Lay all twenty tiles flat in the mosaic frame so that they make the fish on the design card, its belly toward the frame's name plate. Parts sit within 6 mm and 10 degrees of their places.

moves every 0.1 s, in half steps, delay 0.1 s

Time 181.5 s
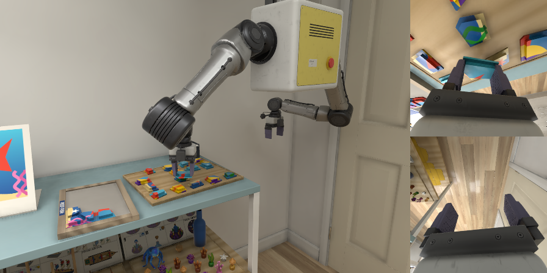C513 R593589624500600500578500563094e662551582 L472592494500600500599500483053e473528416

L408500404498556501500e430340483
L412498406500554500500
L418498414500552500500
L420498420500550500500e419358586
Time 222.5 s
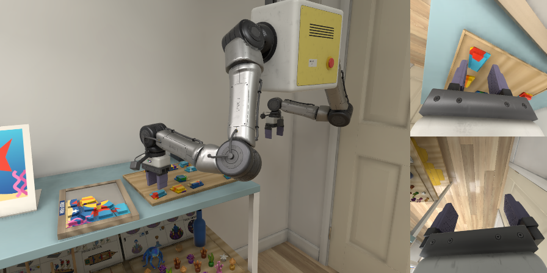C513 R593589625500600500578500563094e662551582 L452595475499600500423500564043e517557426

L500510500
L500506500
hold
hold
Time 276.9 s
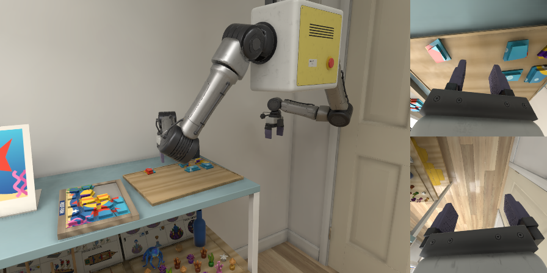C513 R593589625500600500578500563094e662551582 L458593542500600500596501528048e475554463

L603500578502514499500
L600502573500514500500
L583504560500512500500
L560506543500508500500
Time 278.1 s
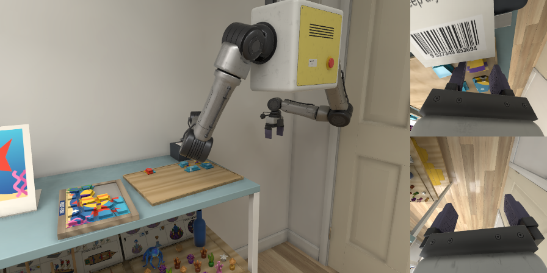C513 R593589625500600500578500563094e662551582 L488597565500600500599500514048e487561484

L500524500
L502526499
L500518500
L499510498
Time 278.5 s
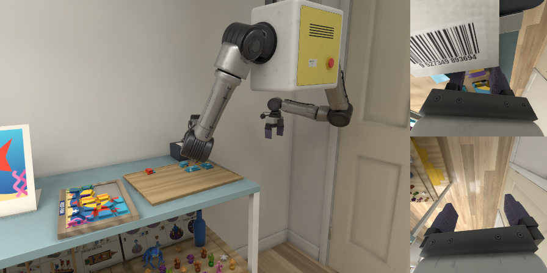C513 R593589624500600500578500563094e662551582 L488600565500600500599500514048e488561484

hold
L500500500
L501500502500500500483
hold
hold
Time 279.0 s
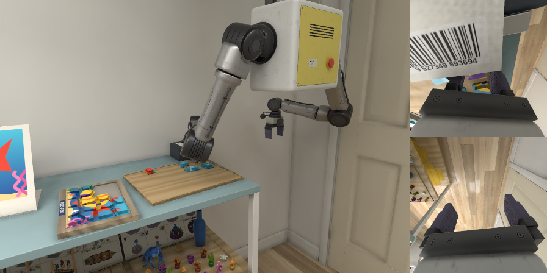C513 R593589624500600500578500563094e662551582 L488602565500600500599500514048e488561484

hold
hold
hold
hold
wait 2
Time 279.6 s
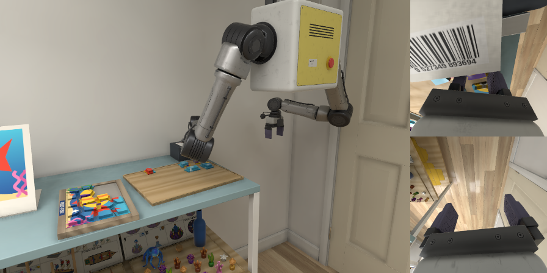C513 R593589625500600500578500563094e662551582 L488602565500600500599500514037e488561484

hold
hold
L499500498500500500496
hold
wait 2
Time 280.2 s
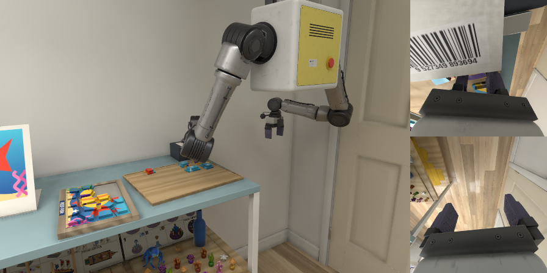C513 R593589625500600500578500563094e662551582 L488602565500600500599500514034e488561483

L501474502
L498452497
L476454478
L454472455
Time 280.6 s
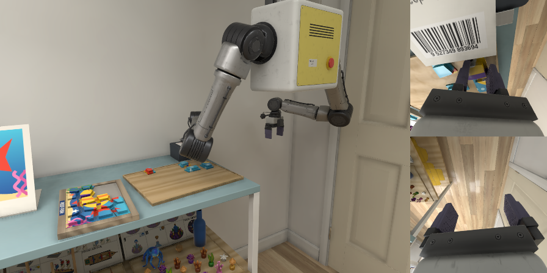C513 R593589625500600500578500563094e662551582 L488597565500600500599500514034e487561484

L434486432499502498500
L419492418
L410496413500502500500
L411500412e467470412
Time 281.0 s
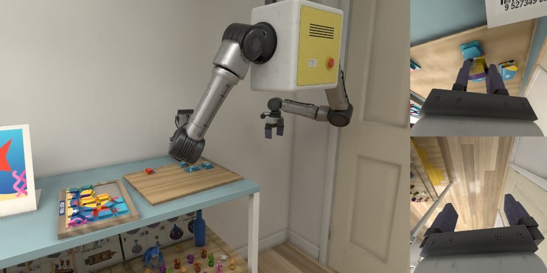C513 R593589625500600500578500563094e662551582 L472592549500600500599500513034e479558471

L413500410
L414500412
L410500413500502500500
L410500413
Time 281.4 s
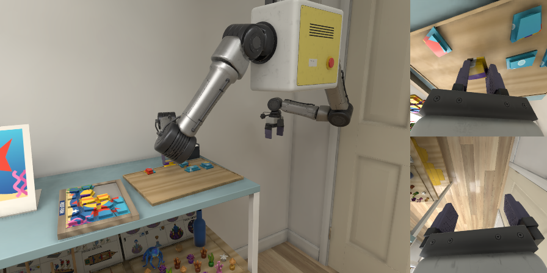C513 R593589624500600500578500563094e662551581 L454592530500600500599500513034e472550452

L412500413
L414500412
L411500412498502501500
L411498412e486454451
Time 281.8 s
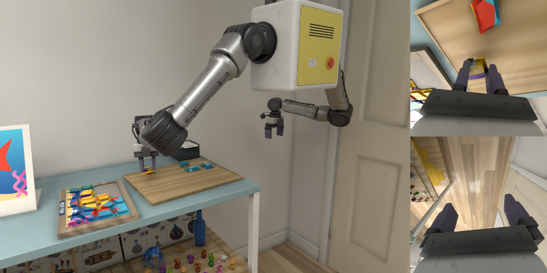C513 R593589625500600500578500563094e662551581 L435592510501600500599499512034e466539437

L412498413
L414500412
L411500412501502502500
L414502415
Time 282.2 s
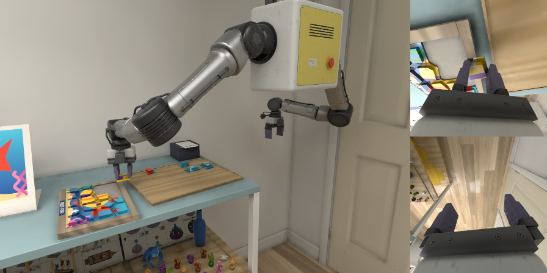C513 R593589625500600500578500563094e662551581 L418592494500600500599500511034e463529428

L431504432
L451506452
L476512475
L492516493
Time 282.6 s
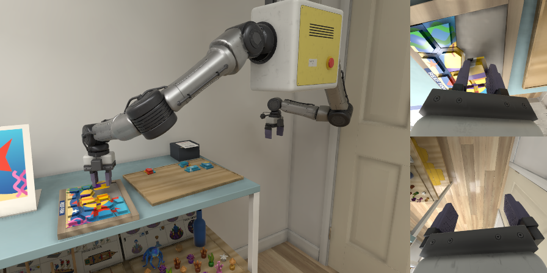C513 R593589624500600500578500563094e662551581 L402593477500600500599500510034e461524425

L501516502
L501510502
hold
hold
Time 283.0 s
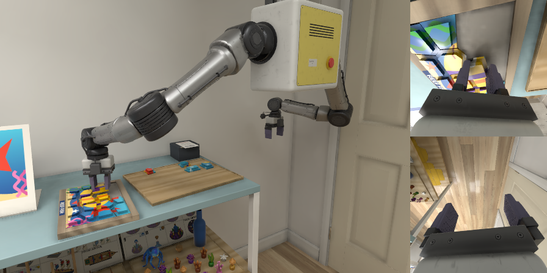C513 R593589625500600500578500563094e662551582 L402596477500600500600500510034e461525426

L500500500
hold
L500502500
L500506500
L500510500
L500510500
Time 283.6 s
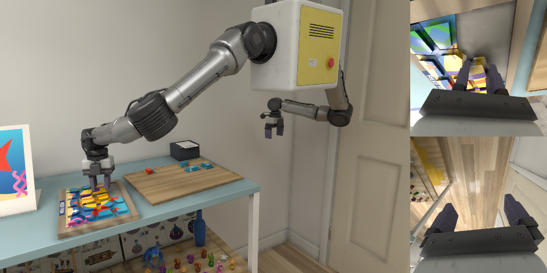C513 R593589624500600500578500563094e662551582 L402596477500600500600500510034e461526426

L500510500
L500510500
L500510500
L499508498
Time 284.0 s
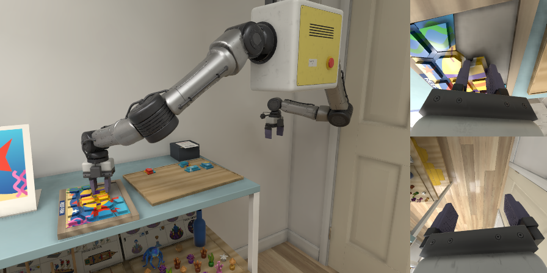C513 R593589625500600500578500563094e662551582 L402599477500600500600500510034e462527427

L499508496
L498506494
hold
hold
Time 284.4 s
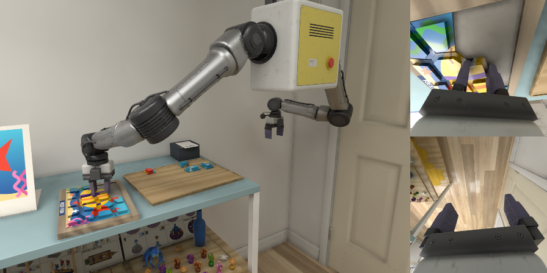C513 R593589625500600500578500563094e662551582 L402601477500600500600500510034e462527428

L502502499499500498510
L502502499499500498505
L500502500500500500500
hold
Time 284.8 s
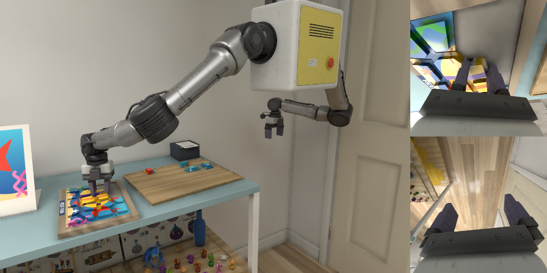C513 R593589625500600500578500563094e662551582 L402601476500600500600500510041e462527428

hold
hold
hold
hold
L500476500
